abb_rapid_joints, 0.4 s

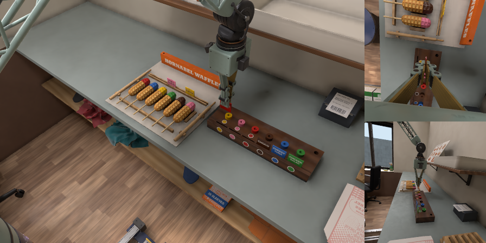R joints 12 50 87 1 43 -103, 891 -182 915, 0 1 -100, 100 0 0, 1. Torso joints 154. Camera 252 -576 1622, 48 47 -74, 65 -76 -7
MoveAbsJ [12.2,49.9,87.1,0.9,43.0,-103.1], vmax, fine, tool0;
g_MoveTo 1.4;
Set_torso [154.5];

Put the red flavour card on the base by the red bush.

MoveAbsJ [18.0,49.7,86.8,-0.1,43.5,-108.2], vmax, fine, tool0;
g_MoveTo 0.0;
